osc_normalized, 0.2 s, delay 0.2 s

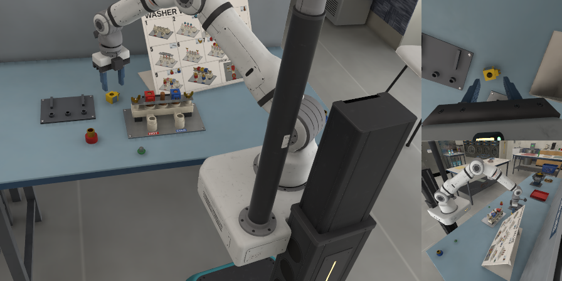R 616 337 69, 0 0 -100, 33 -94 0, 52. Base. Camera -607 564 893, 68 -34 -65, -38 -92 9

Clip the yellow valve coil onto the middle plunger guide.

[0.001, 0.003, -0.010, 0.000, -0.001, 0.033, 0.06, 0.000, 0.000, 0.000]
